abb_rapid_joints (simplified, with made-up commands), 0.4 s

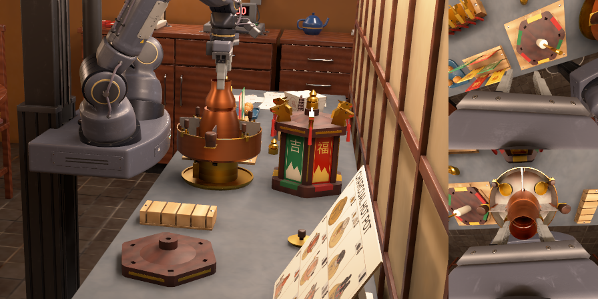R joints -21 33 36 103 -32 71 69, 326 43 283, 0 0 -100, 4 -100 0, 55. L joints 25 -5 -7 116 -20 60 -47, 285 410 261, 0 0 -100, -41 -91 0, 44. Torso joints 529. Base. Camera 560 -1842 651, -11 95 -28, 99 13 4
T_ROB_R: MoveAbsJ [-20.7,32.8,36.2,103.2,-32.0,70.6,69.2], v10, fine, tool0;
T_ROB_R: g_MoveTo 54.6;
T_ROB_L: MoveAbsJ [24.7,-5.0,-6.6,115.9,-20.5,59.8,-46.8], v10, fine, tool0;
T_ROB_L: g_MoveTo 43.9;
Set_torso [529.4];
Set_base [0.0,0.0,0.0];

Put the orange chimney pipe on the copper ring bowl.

T_ROB_R: MoveAbsJ [-20.7,33.5,35.7,104.1,-32.7,69.0,69.7], v30, fine, tool0;
T_ROB_R: g_MoveTo 48.7;
Set_base [0.0,-0.1,0.0];
